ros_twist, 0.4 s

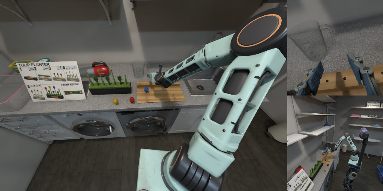R 641 123 150, 83 21 -52, 24 -97 0, 57. Base. Camera -3 142 651, 64 6 -77, 9 -100 0

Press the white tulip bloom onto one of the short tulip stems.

twist: {linear: {x: 0.113, y: -0.192, z: -0.093}, angular: {x: 0.01, y: -0.03, z: -0.35}}
gripper: {position: 0.057}
cmd_vel: {linear: {x: 0.000, y: 0.000}, angular: {z: 0.000}}
